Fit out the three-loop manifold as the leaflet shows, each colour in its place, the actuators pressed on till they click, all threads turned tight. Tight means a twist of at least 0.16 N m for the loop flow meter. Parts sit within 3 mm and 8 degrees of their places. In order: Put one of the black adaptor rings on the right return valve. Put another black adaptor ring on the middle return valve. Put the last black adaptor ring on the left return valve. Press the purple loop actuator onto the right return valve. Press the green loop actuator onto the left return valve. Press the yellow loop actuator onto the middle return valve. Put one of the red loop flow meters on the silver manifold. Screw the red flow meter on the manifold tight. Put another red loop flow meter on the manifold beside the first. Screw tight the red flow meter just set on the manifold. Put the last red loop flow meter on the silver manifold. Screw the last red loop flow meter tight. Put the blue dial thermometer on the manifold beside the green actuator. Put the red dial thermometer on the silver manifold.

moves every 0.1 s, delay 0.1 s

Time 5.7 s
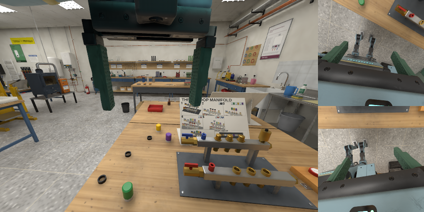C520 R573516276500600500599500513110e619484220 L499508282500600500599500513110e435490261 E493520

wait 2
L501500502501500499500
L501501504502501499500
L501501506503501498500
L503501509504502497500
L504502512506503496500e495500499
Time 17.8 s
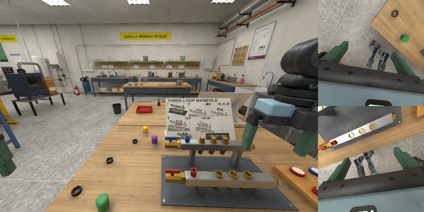C520 R574545302500600500599500483110e630526264 L411545280500600500591500542110e364522224 E493520

B516465477
B516464477
B516463476
B516463476
B516465476
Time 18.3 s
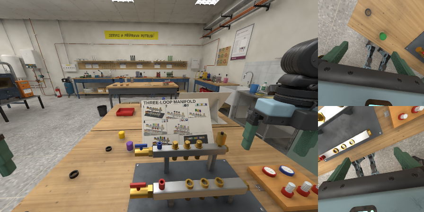C520 R574545302500600500599500483110e629526264 L411545280500600500591500542110e364521223 E493520

B515466477
B514468479
B513471481
B511474483
B510478485
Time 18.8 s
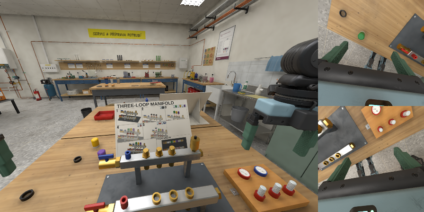C520 R574545302500600500599500483110e629526264 L411545280500600500591500542110e364521224 E493520

B508482488
B506487491
B504492495
hold
hold
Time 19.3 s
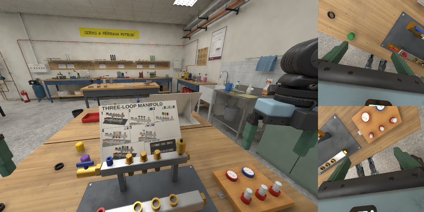C520 R574546302500600500599501483110e631526264 L411545280500600500591500542110e365521226 E493520

hold
hold
hold
E500501
E504517
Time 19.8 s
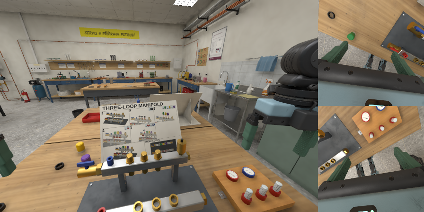C520 R574545302500600500599500483110e631526264 L411545280500600500591500542110e366521226 E493520

E512545
E520576
E525594
E524591
E517567
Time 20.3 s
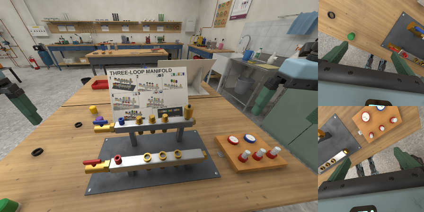C538 R580537299500600500597500475110e634518257 L416537291500600500594500534110e366514241 E497538

hold
hold
hold
hold
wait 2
L500501501500499500460
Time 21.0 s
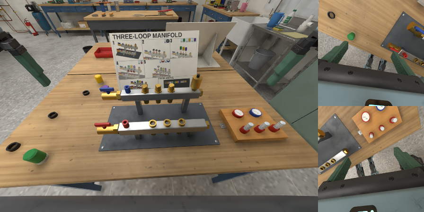C548 R584534298500600500596500471110e636514254 L419534297500600500595500530110e367510250 E500549

L497506508500493500460
L494513517500486500460
L492520526500483500460
L490524532500483500470
L489526536501484500500
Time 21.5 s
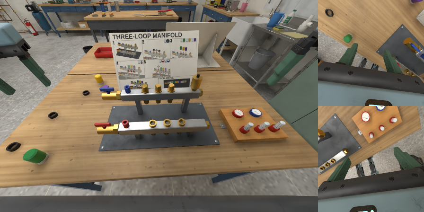C548 R584534298500600500596500471110e636514254 L416540306500600499587500549059e368511252 E500549

L488527536501484500500e506504513
L488528536500483500500e508503515
L488528537501483501500e509504516
L488528537501483501500
L489527536501483500500
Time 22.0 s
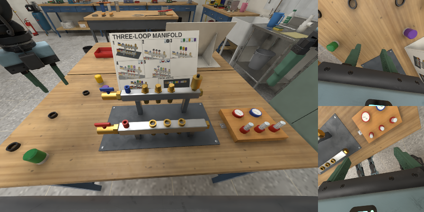C548 R584534298500600500596500471110e636514254 L409555326500600499567501574050e371514260 E500549

L489527536501483500500
L488527537501484500500
L488528537501483500500
L489528536501483501500
L490528535501483501500
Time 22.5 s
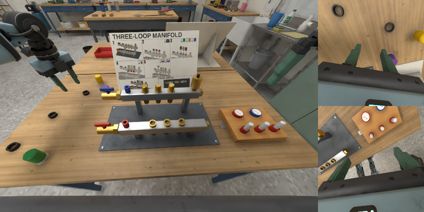C548 R584533298500600500596500471110e636514254 L402570346500600499540500592050e379519272 E500549

L491526532501484500500
L493522523501490500500
L496516514501496500500
L498508507
hold
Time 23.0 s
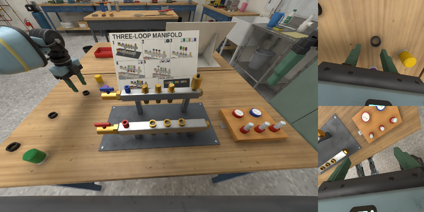C548 R584534298500600500596500471110e636514254 L398582359500600500521500598050e389526282 E500549

L500500501500500500500
hold
hold
L499505505
L498512509
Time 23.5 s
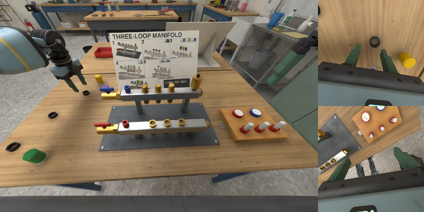C548 R584534298500600500596500471110e636514254 L398582360500600500521500598050e390526283 E500549

L499520507
L499524504
L499522501
L500516500
L500508500
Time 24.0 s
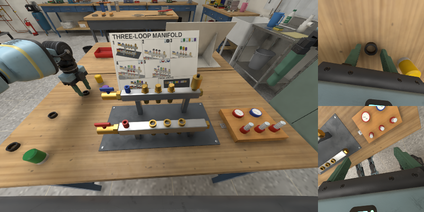C548 R584534298500600500596500471110e636514254 L398593362500600500521500598050e394532286 E500549

hold
L500500500
hold
L500500500500500500460
L500500500500500500460
L500500500500500500460
L500500500500500500467
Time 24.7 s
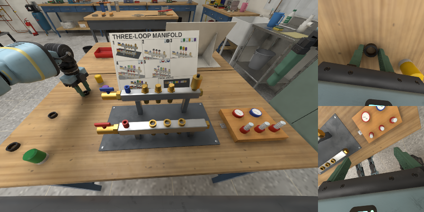C548 R584534298500600500596500471110e636514254 L398594362500600500521500598033e394533286 E500549

L500498500
L503488499e500490500
L508477498
L519469495
L531468491
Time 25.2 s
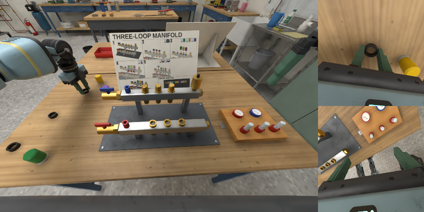C548 R584534298500600500596500471110e636514254 L399589362500600500521500598032e393529285 E500549

L538468489
L540470488
L541471488
L542472489
L542473489
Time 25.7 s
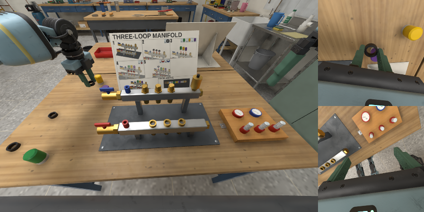C548 R584534298500600500596500471110e636514254 L419572356500600500521500598032e393520284 E500549

L543473488e514482503
L543475487
L544476487
L545479487
L546481488
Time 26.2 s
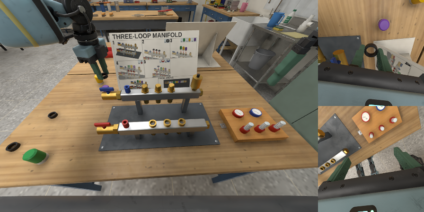C548 R584533298500600500596500471110e636514254 L443558349500600500521500598032e401511286 E500549

L547484487
L548486486e526487505
L548489486
L548492487
L550496486
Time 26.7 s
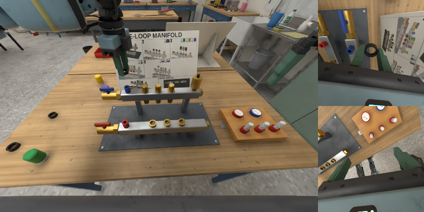C548 R584534298500600500596500471110e636514254 L470549342500600500521500598032e415504289 E500549

L550497486
L550499486
L549500486e536495501
L549502486
L546503487
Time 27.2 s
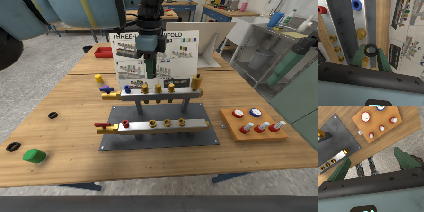C548 R584534298500600500596500471110e636514254 L497548334500600499521501598032e434502291 E500549

L535505490
L523506493
L511504497
L503502499
hold
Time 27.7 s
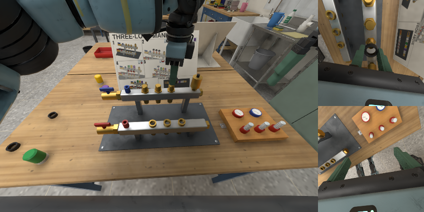C548 R584534298500600500596500471110e636514254 L514550330500600500521500598032e448503291 E500549

hold
L498501500
L496502499
L497503499
L498503500
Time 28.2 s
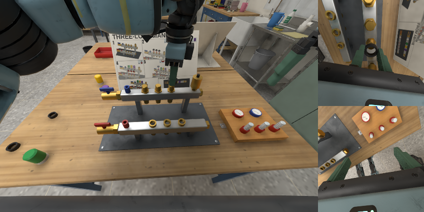C548 R584534298500600500596500471110e636514254 L513551329500600500521500598032e447503292 E500549

L500506500
L500508500
L500510500
L500511500
L500511500
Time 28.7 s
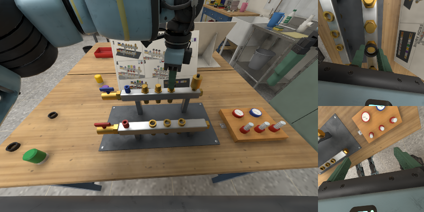C548 R584534298500600500596500471110e636514254 L513554329500600499521501598032e446505292 E500549

L500510500
L500507500
L500504500
L500502500
hold
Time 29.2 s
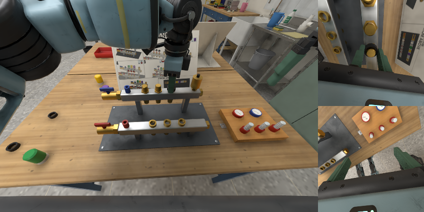C548 R584534298500600500596500471110e636514254 L513559329500600500521500598032e445507293 E500549

hold
L500501500500500500518
hold
hold
hold
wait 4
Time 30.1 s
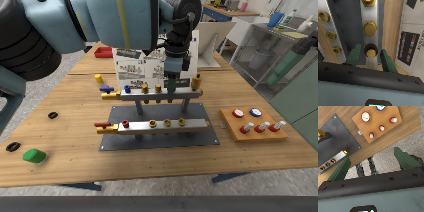C548 R584534298500600500596500471110e636514254 L513559329500600500521500598050e445507293 E500549

L500492500
L499480500
L489475500
L470478500
L455485500e458488495
